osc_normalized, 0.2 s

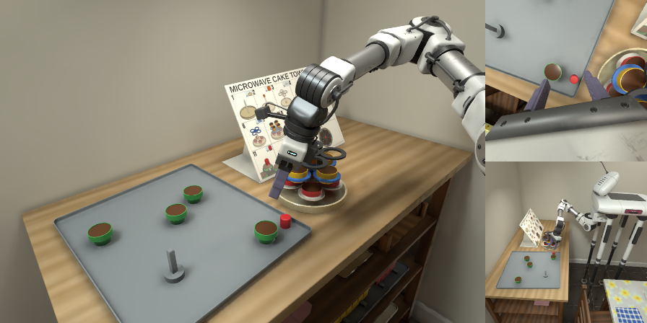R 586 188 127, 26 18 -95, 58 -82 0, 66. Base. Camera 179 615 482, 69 -56 -46, -65 -76 -4

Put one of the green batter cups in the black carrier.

[-0.048, 0.162, -0.159, -0.036, 0.044, -0.091, -0.19, 0.000, 0.000, 0.000]
